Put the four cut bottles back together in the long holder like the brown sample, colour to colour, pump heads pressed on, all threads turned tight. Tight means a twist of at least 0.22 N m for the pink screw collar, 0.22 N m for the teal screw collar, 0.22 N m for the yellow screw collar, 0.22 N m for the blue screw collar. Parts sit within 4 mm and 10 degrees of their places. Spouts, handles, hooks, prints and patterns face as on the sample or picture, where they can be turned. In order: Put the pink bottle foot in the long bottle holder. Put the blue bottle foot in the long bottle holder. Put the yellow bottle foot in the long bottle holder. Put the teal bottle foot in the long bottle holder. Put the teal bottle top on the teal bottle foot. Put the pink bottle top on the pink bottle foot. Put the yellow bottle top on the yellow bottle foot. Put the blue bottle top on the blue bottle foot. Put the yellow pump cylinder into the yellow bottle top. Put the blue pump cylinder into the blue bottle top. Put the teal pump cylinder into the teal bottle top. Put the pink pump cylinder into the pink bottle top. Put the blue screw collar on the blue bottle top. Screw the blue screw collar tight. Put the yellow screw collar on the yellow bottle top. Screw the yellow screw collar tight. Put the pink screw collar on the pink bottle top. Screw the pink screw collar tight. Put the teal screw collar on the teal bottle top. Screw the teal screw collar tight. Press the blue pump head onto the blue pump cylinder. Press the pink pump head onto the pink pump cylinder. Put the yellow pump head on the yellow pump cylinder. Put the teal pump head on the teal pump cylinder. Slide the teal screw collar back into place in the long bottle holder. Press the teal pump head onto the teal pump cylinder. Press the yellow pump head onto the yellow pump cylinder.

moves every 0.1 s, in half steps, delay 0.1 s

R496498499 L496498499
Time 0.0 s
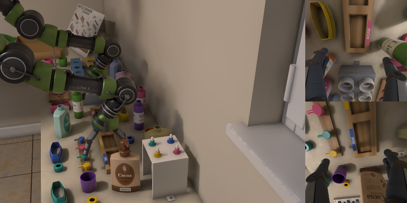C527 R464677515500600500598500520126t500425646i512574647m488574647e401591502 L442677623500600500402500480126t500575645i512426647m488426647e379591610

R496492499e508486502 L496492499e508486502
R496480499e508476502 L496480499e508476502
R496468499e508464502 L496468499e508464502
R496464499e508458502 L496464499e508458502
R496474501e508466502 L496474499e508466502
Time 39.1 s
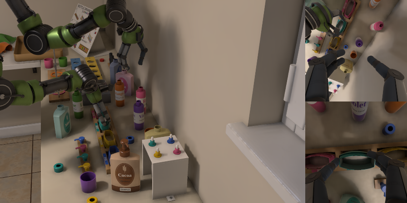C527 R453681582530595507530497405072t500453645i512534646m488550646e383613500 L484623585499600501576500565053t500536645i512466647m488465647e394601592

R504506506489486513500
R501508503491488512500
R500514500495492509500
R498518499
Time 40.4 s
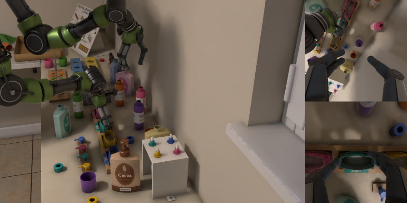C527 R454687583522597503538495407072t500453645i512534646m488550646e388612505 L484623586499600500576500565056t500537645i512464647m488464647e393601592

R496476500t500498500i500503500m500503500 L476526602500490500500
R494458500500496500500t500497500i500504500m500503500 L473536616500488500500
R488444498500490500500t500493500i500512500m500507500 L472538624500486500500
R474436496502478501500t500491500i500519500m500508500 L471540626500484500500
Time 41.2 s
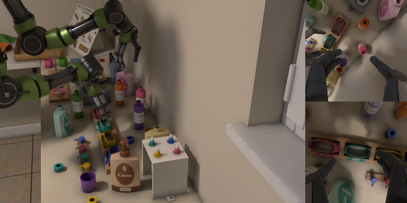C527 R446672582521597508556495417097t500442645i512555646m488559647e384612500 L476636626499600499565501576067t500543645i512458647m488458647e382607607

R427454489501452503500 L471542628503484499500
R424456490501452503500 L471540626503484499500
R424458490499452502500 L471542626502486501500
R423462488499452502500 L474542625500486500500
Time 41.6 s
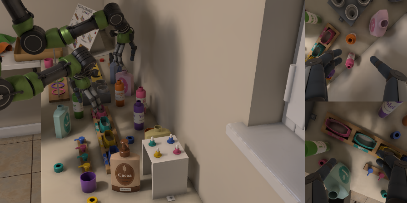C527 R436665581517598514575496434097t500442645i512556647m488557647e381613497 L472642645499600499559501581068t500543645i512458647m488458647e380607611

R423462488499452502500 L474544625500486500500
R423464488500454504500 L478550614501486498500
R421466489500454504500 L483554596503488499500
R426476487500456504500 L496556561503492499500
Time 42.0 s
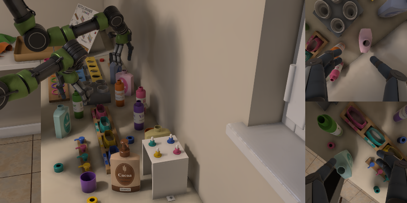C527 R422658579512598518590497457097t500442645i512557647m488557647e378612494 L467650666499600498552502585068t500543645i512458647m488458647e381606617

R431488484499458502500 L505554526
R453514484499472502500 L507538503
R473532486
R489534489 L501502496500500500500
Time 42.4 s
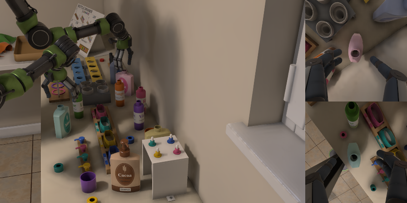C527 R411656577506598520598498480097t500442645i512557647m488557647e377612491 L467660674499600499549502587068t500543645i512458647m488458647e382605620

hold
hold
hold
hold
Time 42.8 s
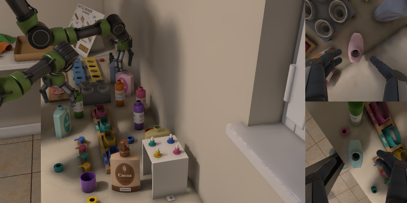C527 R410660576505598520598499482097t500442645i512557647m488557647e376612490 L468660674499600499549502587068t500543645i512458647m488458647e383605620

hold
R499498497
R500500496 L498496495
hold
hold
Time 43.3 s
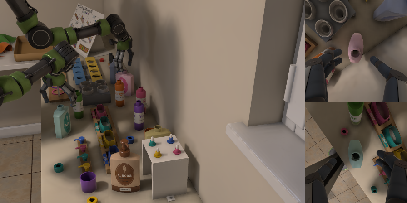C527 R410660576505598520598499482097t500442645i512557647m488557647e376612490 L468660674499600499549502587068t500543645i512458647m488458647e383605620

L499498497
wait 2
R496508499t500509500i500492500m500492500
R496518499t500513500i500488500m500489500
R496526499t500512500i500488500m500489500
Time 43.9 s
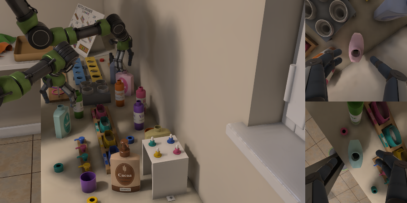C527 R410661576505598520598499482084t500450645i512550647m488551647e376612490 L468660674499600499549502587068t500543645i512458647m488458647e383605620

R497528501t500511500i500488500m500488500
R497528501500502500500t500505500i500495500m500495500
R497528501t500504500i500495500m500495500
R498528499i500499500m500499500
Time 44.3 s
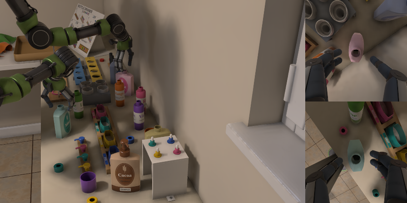C527 R409666576505598520598499481065t500459645i512541647m488542647e376612490 L468660674499600499549502587068t500543645i512458647m488458647e383605620

R498528499502502501500t500506500i500496500m500496500
R498528499t500502500i500499500m500499500
R498528499t500506499i500495499m500495499
R498528499t500498500i500499500m500499500
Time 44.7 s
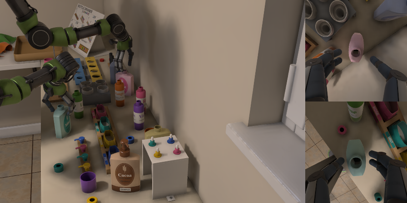C527 R409671576505598520598499480059t500463645i512538647m488539647e376612490 L468660674499600499549502587068t500543645i512458647m488458647e383605620

R498526499
R498526499i500502500
R499526497i500501500
R499518497
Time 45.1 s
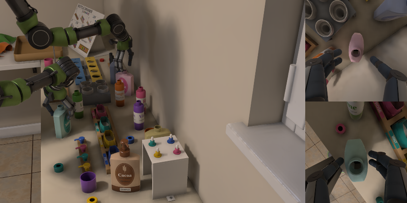C527 R409675576505598520598499480060t500461645i512538646m488538647e376612490 L468660674499600499549502587068t500543645i512458647m488458647e383605620

hold
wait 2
R498500499t500504500i500496500m500496500
R497500501t500505500i500495500m500495500
Rt500505500i500495500m500495500
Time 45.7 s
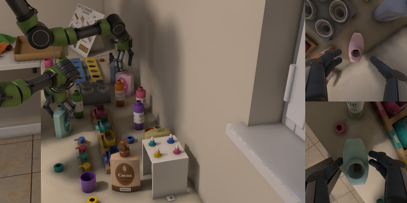C527 R409677576505598520598499480059t500462645i512537646m488538647e376612490 L468660674499600499549502587068t500543645i512458647m488458647e383605620

Rt500505500i500495500m500495500
Rt500505500i500495500m500495500
Rt500505500i500495500m500495500
Rt500505500i500495500m500495500
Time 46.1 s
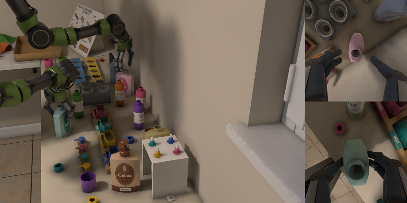C527 R409677577505598520598499480045t500469646i512530647m488531647e376612490 L468660674499600499549502587068t500543645i512458647m488458647e383605620

R499496497t500501500i500499500m500498500
R499484497500498500500t500504499i500497499m500497499
R501472498501492498500t500508498i500494499m500494499
R506466500501472498500t500512497i500492498m500491498
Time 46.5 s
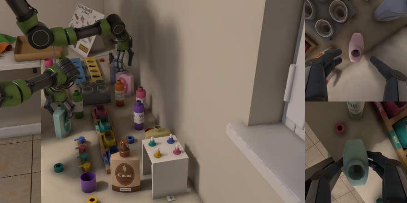C527 R409675576505598520598499482041t500471645i512529646m488529647e376612490 L468660674499600499549502587068t500543645i512458647m488458647e383605620

R513464501503450497500t500511497
R521466502507434492500t500511497i500491498m500490498
R527468502515426484500
R532472499523426473500
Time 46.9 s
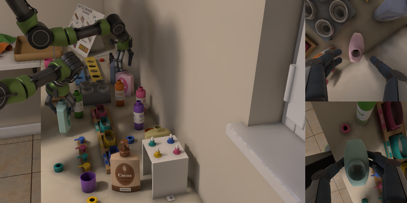C527 R413670577501597526599495515039t500472645i512528646m488529647e379613495 L468660674499600499549502587068t500543645i512458647m488458647e383605620

R532476499529428464500
R529480498529430458500
R527482497525430456500
R526484499517430455500
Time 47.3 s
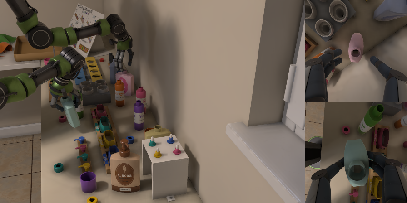C527 R418666577508590543580468551039t500472645i512528646m488528647e377612492 L468660674499600499549502587068t500543645i512458647m488458647e383605620

R528486500511428455500
R526488504504426456500
R526488504496424460500
R525488503489422462500
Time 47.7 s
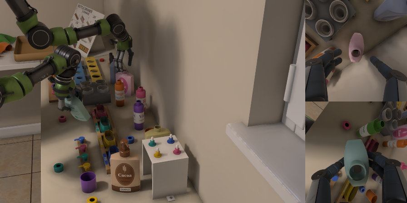C527 R423664578510586551547451573039t500472645i512528646m488528647e377612491 L468660674499600499549502587068t500543645i512458647m488458647e383605620

R525488503484422464500
R525488503478422468500
R526488504474424473500
R528488504468424477500
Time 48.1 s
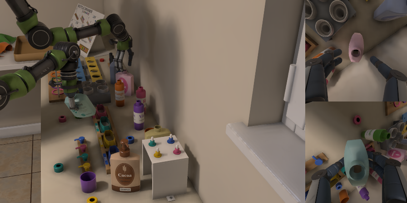C527 R428662579504590544493456590039t500472645i512528646m488528647e380613496 L468660674499600499549502587068t500543645i512458647m488458647e383605620

R528488504465426480500
R529488507458428486500
R533486508453430493500
R535486509448432502500
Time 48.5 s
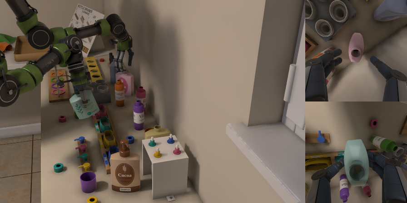C527 R433660579497597523451479585039t500472645i512528646m488528647e386612506 L468660674499600499549502587068t500543645i512458647m488458647e383605620

R540488509446434507500
R541488509451432511500
R544490508459428512500
R543492506473422509500
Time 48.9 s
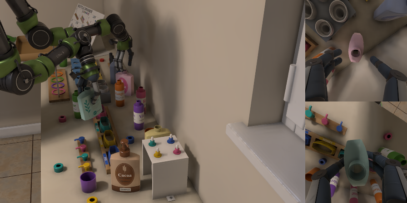C527 R440659581489599490421497561039t500472645i512528646m488528647e393609520 L468660674499600499549502587068t500543645i512458647m488458647e383605620

R540494502485416505500
R536498501493414502500
R533500502498414499500
R532508501501418498500
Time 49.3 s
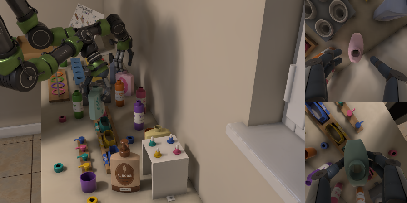C527 R447658581495598479401498516039t500472645i512528646m488528647e393609520 L468660674499600499549502587068t500543645i512458647m488458647e382605620

R529512502503424499500
R522520500503440499500
R515524499503456499500
R507520498501476498500
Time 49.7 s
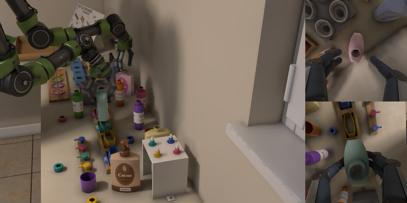C527 R452661582503598479402498480039t500472645i512528646m488528647e391610515 L468660674499600499549502587068t500543645i512458647m488458647e382605620

hold
hold
hold
R500506496499500502500 L496512499t500496500i500504500m500504500
R501514492499500504500 L496528499i500502500m500502500
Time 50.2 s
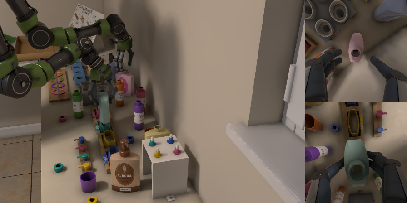C527 R453663582505598479404499473039t500472645i512528646m488528647e390611514 L468660674499600499549502587068t500543645i512458647m488458647e383605620

R501518492 L496548499t500497500i500503500m500503500
R500520494 L496560499t500497500i500503500m500503500
R499520497 L496564499t500493499i500506499m500506499
R499522497 L499560497t500501500i500501500m500501500
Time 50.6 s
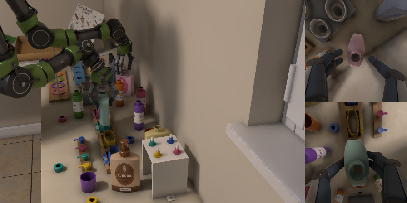C527 R453666581503598478404497473039t500472645i512528646m488528647e391611514 L468668674499600498549502587059t500538645i512462647m488462647e383605620

R498520499500500500500 L499548497t500502500m500499500
R499518497 L499536497
R498512499 L497520497
R499506497
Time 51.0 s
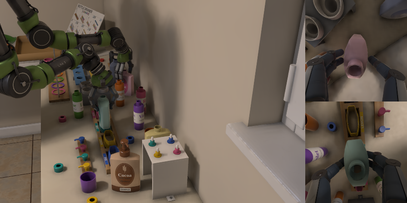C527 R453669581503598478404497473039t500472645i512528646m488528647e391611514 L468676674499600498549502587059t500538645i512463647m488463647e384605620

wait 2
Rt500509498i500491498m500490497
Rt500507499i500493499m500493498 Lt500496500i500504500m500504500
Rt500502500i500498500m500498500 Lt500495500i500505500m500505500
Rt500499500i500501500m500501500 Lt500495500i500505500m500505500
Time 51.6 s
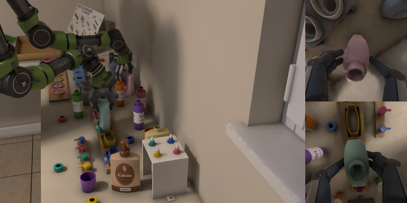C527 R453670581503598478404497473039t500472645i512528646m488528646e391611514 L467677674499600499549502587058t500538645i512463647m488463647e384605620

Rt500498500i500502500m500502500 Lt500495500i500505500m500505500
Rt500497500i500503500m500503500 Lt500495500i500505500m500505500
Rt500496500i500504500m500504500 Lt500495500i500506500m500505500
Rt500488500i500511500m500511500 Lt500495500i500506500m500505500
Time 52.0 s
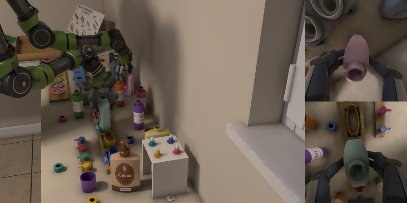C527 R453670581503598478404497473045t500469645i512531647m488531647e391611514 L467677674499600499549502587044t500531645i512470647m488470647e384605620

Lt500499500i500501500m500501500
Lt500496499i500504499m500503499
Lt500491498i500507498m500506499
Ri500502500 Lt500489497i500509498m500508498
